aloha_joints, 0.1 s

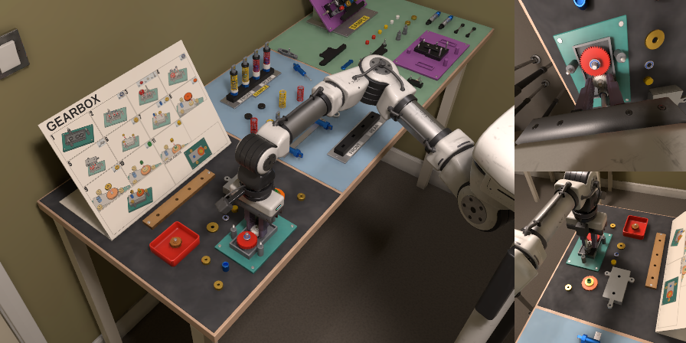R joints 9 104 -87 107 105 -89 -4, 570 340 37, 0 0 -100, 98 22 0, 23. Torso joints 513. Camera -7 815 952, 55 -45 -70, -64 -77 0
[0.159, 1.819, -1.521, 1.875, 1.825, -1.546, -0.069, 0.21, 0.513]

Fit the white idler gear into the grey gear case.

[0.159, 1.818, -1.523, 1.876, 1.824, -1.545, -0.069, 0.33, 0.513]
